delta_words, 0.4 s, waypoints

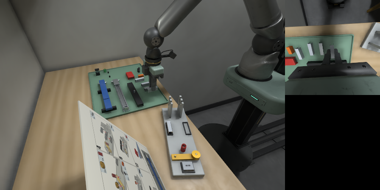R 36 416 586, 0 100 0, 37 0 -93, 12. Camera 469, -2 62 78, 100 2 0

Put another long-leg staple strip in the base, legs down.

R right 14 up 94 near 28 ccw 18 close 3
